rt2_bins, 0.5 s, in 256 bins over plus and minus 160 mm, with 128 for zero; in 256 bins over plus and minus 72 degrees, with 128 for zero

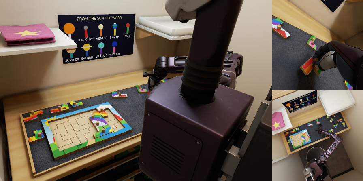R 433 -419 78, 0 0 -100, 76 -66 -1, 6, tips 13 31 104, 20 50 105, 5 49 104, -8 35 52, -18 34 47. Base. Camera -66 323 572, 55 -68 -49, -75 -66 7

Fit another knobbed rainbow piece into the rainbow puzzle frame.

0 134 146 128 128 128 122 255 128 128 128 128 128 128 128 128 128 128 128 128 128 128 128 128 128 128
